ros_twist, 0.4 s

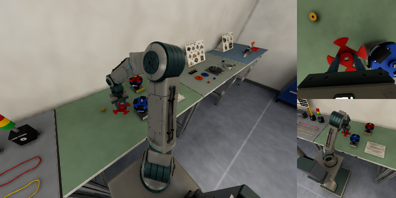R 483 -33 114, 1 1 -100, -9 -100 -1, 43. Base. Camera -10 100 634, 58 -44 -69, -60 -80 0

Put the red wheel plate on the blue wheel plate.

twist: {linear: {x: -0.052, y: -0.168, z: 0.126}, angular: {x: -0.01, y: 0.00, z: -0.14}}
gripper: {position: 0.032}
cmd_vel: {linear: {x: 0.000, y: 0.000}, angular: {z: 0.000}}
